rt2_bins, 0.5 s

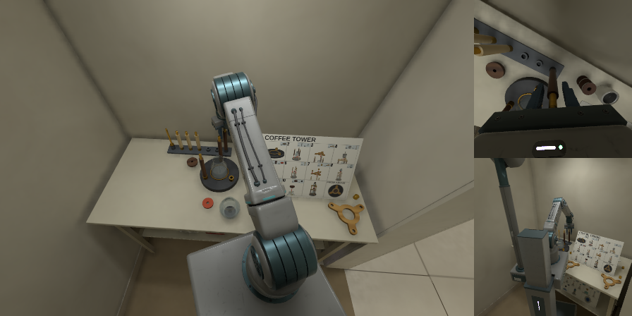R 692 -56 143, -1 0 -100, 16 -99 0, 36. Base. Head -19 52. Camera -5 125 861, 58 -21 -79, -33 -94 0

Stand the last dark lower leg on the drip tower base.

0 128 128 125 128 128 128 255 128 128 128 128 128
